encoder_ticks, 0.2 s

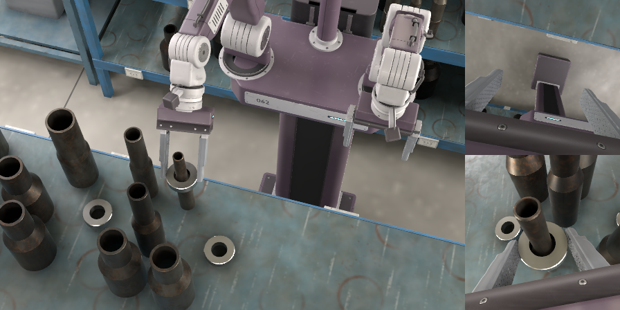R joints 6 2 97 16 40 -23, 534 -191 1540, 67 10 -73, 15 -99 0, 66. L joints 0 17 48 0 115 0, 390 187 1593, 0 0 -100, 0 -100 0, 110. Torso joints 988. Camera 1196 149 2869, -48 -16 -86, -29 96 -2
2115,2072,3154,2225,2499,1789,66,2048,2239,2598,2048,3356,2048,110,988

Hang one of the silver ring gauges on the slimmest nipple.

2114,2076,3197,2240,2453,1768,55,2048,2239,2597,2048,3356,2048,110,988
